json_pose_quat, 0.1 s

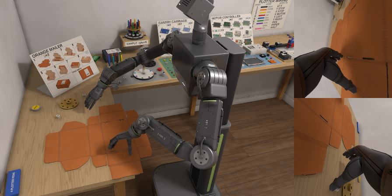R 567 -236 899, 36 -29 -89, 57 82 -4, 81, tips 13 -11 103, 18 88 105, 3 90 105, -11 90 102, -24 88 86. L 458 164 889, 29 33 -90, -80 60 -4, 81, tips 13 11 103, 18 -89 104, 3 -90 105, -11 -90 102, -24 -88 86. Base. Camera 522 986 1769, -18 -80 -57, -98 22 1
{"right": {"position": [0.567, -0.236, 0.899], "rotation": [0.222, 0.286, 0.928, -0.089], "gripper": 0.081, "thumb": [0.013, -0.011, 0.103], "index": [0.018, 0.088, 0.105], "middle": [0.003, 0.090, 0.105], "ring": [-0.011, 0.090, 0.102], "little": [-0.024, 0.088, 0.086]}, "left": {"position": [0.458, 0.164, 0.889], "rotation": [0.208, -0.439, 0.870, 0.084], "gripper": 0.081, "thumb": [0.013, 0.011, 0.103], "index": [0.018, -0.089, 0.104], "middle": [0.003, -0.090, 0.105], "ring": [-0.011, -0.090, 0.102], "little": [-0.024, -0.088, 0.086]}, "base": [0.000, 0.000, 0.000]}

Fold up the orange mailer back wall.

{"right": {"position": [0.593, -0.249, 0.902], "rotation": [0.175, 0.237, 0.955, -0.015], "thumb": [0.013, -0.010, 0.103], "index": [0.018, 0.089, 0.104]}, "left": {"position": [0.432, 0.112, 0.884], "rotation": [0.150, -0.448, 0.881, 0.001], "thumb": [0.013, 0.010, 0.103], "index": [0.019, -0.088, 0.105]}}
